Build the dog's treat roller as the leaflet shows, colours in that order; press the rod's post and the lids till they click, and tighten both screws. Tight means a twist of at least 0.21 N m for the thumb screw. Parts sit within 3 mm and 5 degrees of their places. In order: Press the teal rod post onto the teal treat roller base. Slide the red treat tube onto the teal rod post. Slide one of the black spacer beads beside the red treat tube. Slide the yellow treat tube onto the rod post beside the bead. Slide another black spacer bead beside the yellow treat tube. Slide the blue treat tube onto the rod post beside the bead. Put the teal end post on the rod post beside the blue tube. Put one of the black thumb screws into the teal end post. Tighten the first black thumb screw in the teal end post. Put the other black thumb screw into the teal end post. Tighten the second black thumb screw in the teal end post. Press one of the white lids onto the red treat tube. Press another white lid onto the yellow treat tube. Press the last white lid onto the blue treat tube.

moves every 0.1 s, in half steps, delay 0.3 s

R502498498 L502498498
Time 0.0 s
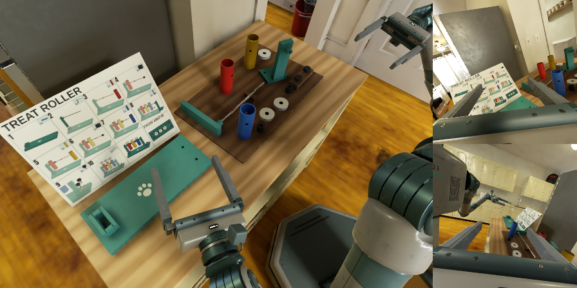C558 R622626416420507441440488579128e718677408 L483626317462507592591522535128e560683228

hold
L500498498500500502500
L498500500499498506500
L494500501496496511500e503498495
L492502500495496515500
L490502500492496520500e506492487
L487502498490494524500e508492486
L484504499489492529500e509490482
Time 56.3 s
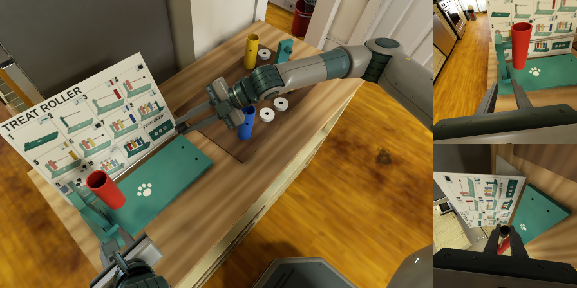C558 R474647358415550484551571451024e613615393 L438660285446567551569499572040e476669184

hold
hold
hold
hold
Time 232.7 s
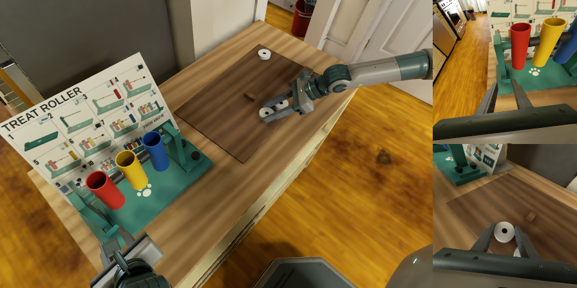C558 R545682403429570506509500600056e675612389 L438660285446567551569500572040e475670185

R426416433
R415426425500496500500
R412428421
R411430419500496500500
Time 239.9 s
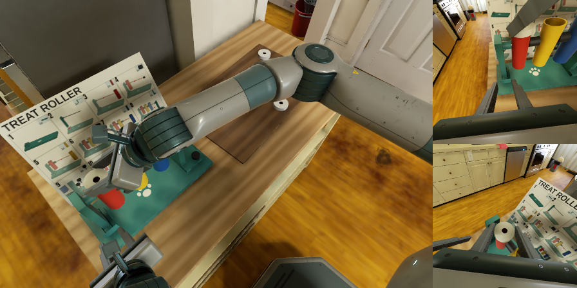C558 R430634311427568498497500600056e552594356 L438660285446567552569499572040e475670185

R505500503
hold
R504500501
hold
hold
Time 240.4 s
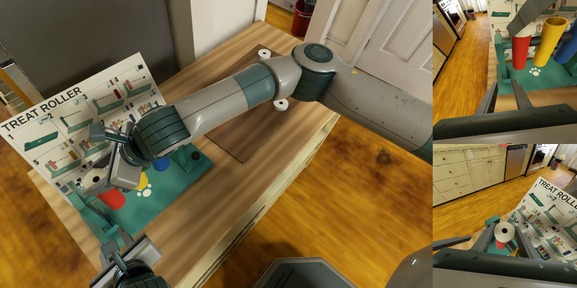C558 R430634311428570498497500600056e552593356 L438660285447567551569499572040e475670185

R504500499500500500514
hold
hold
hold
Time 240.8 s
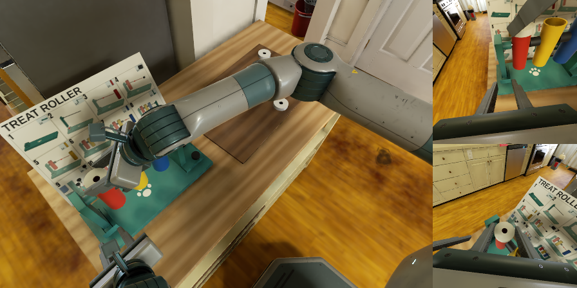C558 R430634311428570498497500600056e552593356 L438660285446567552569499572040e475670185

R504492499
R514470499
R527444503
R548426515
R567426530500504498500
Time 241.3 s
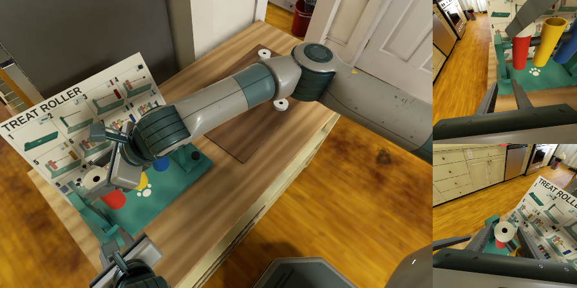C558 R430634311428570498497500600070e552593356 L438660285446567551569499572040e475670185

R585448553500506500500
R599476571500510500500
R608498585500510500500e588494579
R608504587500512498503e594498576
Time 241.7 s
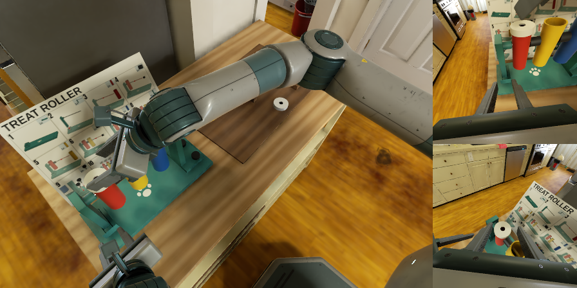C558 R437623313428570498498500600070e556587361 L438660285447567552569499572040e475670185

R610506589500512498500
R610508587500512498500
R610512587500510498500
R608520587500510498500e606516557
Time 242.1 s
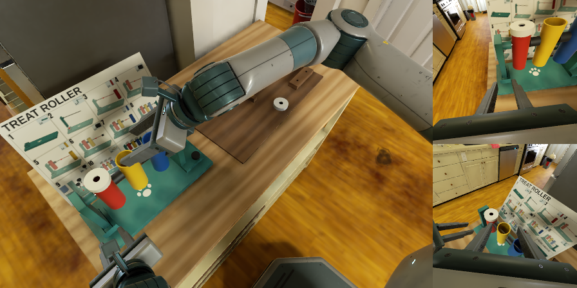C558 R457621329428569504505500600073e576585377 L438660285447567552569499572040e475670185

R608528585500512498500e610520553
R605534584500512500500e611526546
R605542582500512500500e609530538
R603546580500512498500
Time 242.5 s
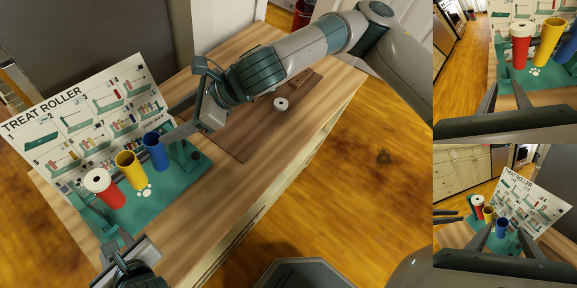C558 R473622342428569508511500599073e590587386 L438660285447567552569499572040e475670185

R600554579500512498500
R598556579500512498500
R598558577500512500500e615540515
R598558577502512500500e618530510
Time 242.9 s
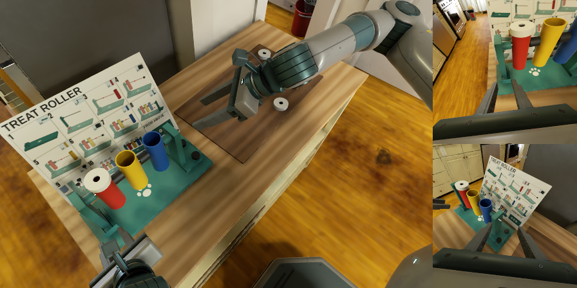C558 R492630357429569513518500598073e611592394 L438660285447567552569499572040e475669185

R598558577502510500500
R598560577500510498503
R598558577500512500500
R598558575500512500500
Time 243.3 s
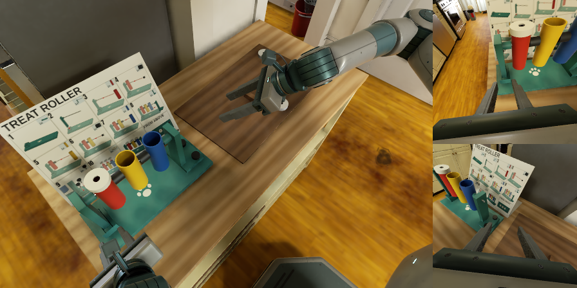C558 R511641373431569519526500596073e637600397 L438660285447567552569499572040e475670185

R598558575500512500500e610518479
R598558575500512500500e603512474
R598558575500512500500e600508471
R598558575500512500500
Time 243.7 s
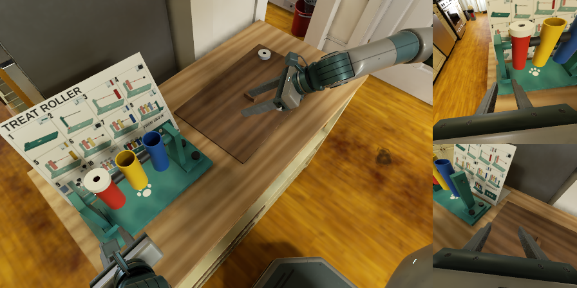C558 R526651385432569523532500595076e653604395 L438660285447567552569499572040e475670185

R596558578500512500500
R596558576502512500503
R598558575502512500500
R593554570500510500500
